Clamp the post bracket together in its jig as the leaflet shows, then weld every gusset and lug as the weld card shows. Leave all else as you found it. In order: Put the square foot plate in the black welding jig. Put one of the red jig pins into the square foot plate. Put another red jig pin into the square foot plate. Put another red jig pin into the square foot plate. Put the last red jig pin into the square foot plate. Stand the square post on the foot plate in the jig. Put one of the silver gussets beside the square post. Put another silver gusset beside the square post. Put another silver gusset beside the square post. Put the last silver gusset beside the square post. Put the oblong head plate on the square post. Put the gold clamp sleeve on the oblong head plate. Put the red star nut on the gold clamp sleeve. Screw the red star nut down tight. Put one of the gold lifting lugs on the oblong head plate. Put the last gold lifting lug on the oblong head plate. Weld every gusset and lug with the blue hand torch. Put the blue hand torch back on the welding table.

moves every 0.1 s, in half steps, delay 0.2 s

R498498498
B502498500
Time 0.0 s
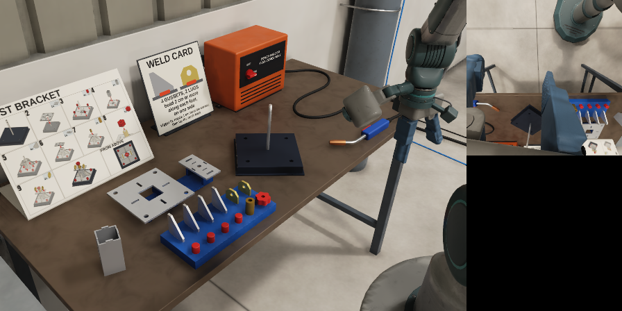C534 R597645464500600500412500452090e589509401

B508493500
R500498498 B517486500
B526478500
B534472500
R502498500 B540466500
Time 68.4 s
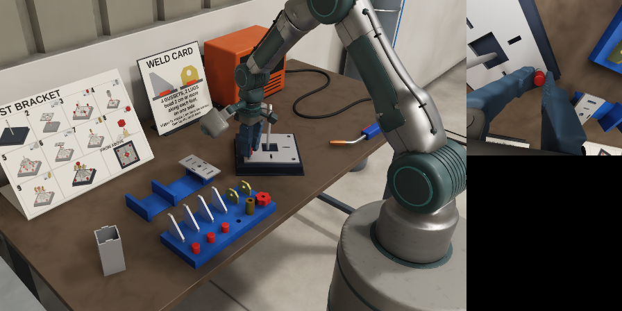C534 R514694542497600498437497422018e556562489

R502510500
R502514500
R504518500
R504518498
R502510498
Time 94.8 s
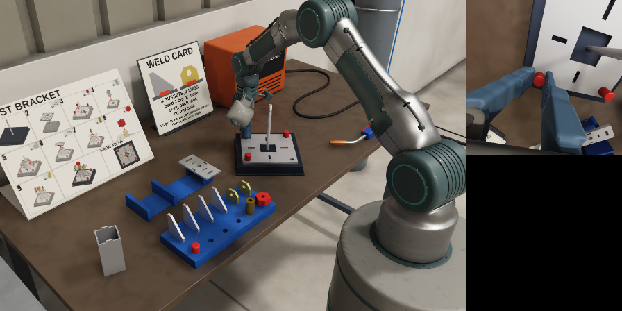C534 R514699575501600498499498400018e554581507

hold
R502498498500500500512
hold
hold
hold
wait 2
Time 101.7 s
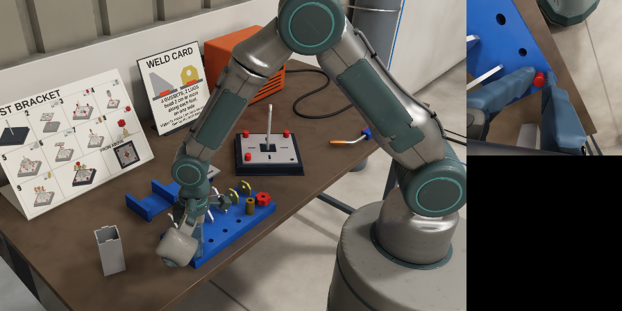C534 R480701446500600500498500400018e533558440

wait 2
R502492500
R502482500
R504464502
R510448509
R521442525
R535446546
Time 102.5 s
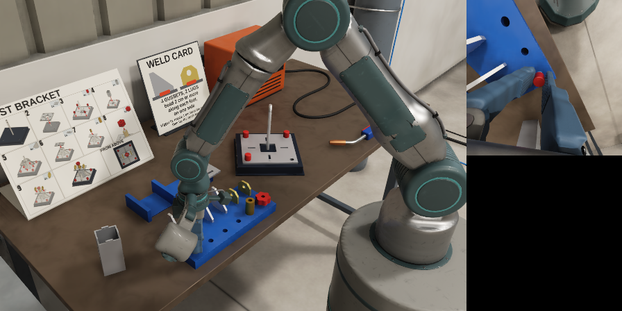C534 R480697446500600500498500400018e535556440

R548458565
R559468578
R565474584
R567476586
R567478588
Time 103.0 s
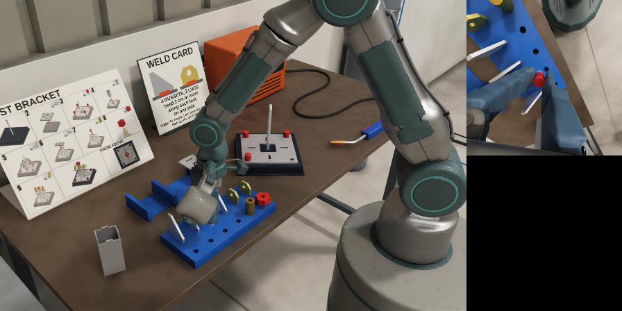C534 R491686461500600499498499400018e548548445

R567480590
R567482588
R567482588
R567482588
R567482590
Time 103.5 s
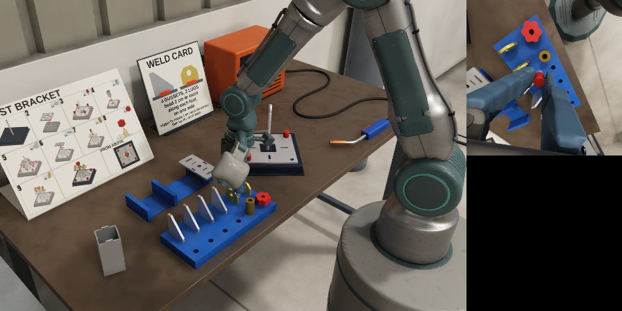C534 R506682481499600499498499400018e560543454

R567484590
R567484590
R567486588
R567490588
R565502588
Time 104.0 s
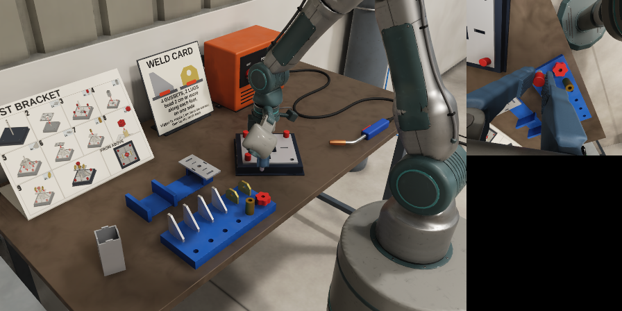C534 R524677507499600499498499400018e569542462

R565512588
R563520588
R563526586
R556530575
R544534561
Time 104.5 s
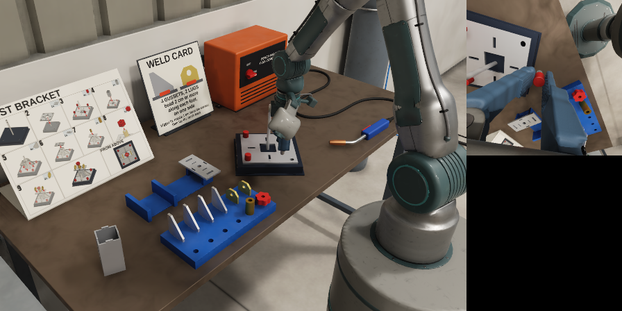C534 R541680530500600499498499400018e574545473

R530534538
R515532521
R506524508
R502516502
R500506498
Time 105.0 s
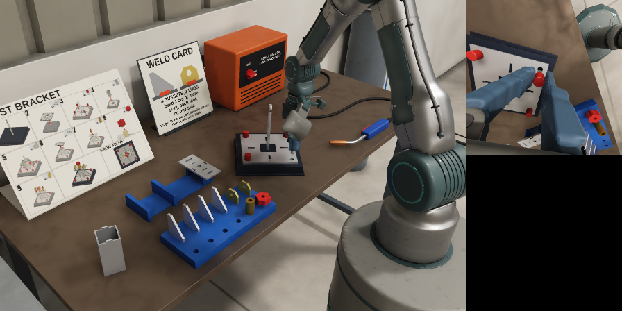C534 R549689541500600500498500400018e575551485

hold
R500498498
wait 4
R498498496
hold
hold
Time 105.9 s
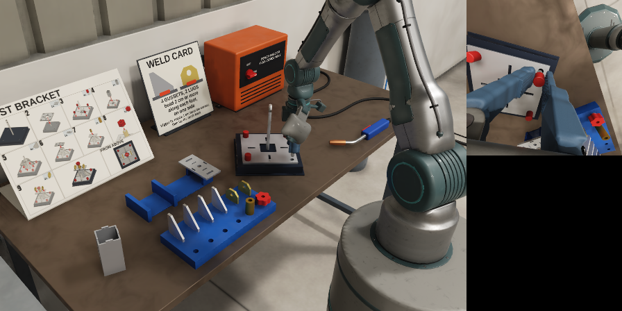C534 R549690541500600500498500400018e574552487

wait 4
R500504498498500500500
R500510498496500500500
R502516498
R502516498
R500518498
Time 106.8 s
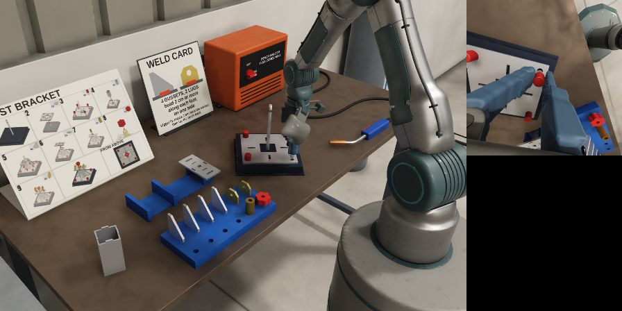C534 R549692541500600498498498400018e574553488

R500520498
R500520498
R502518498
R502510498
hold
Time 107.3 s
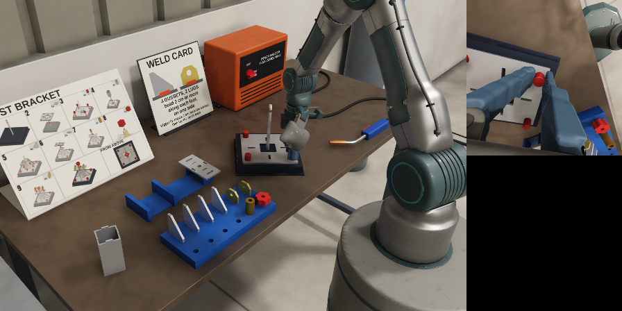C534 R549697541500600498498498400018e572556491

R502498498
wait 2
R502498498498500498512
hold
R502498498500500500500
hold
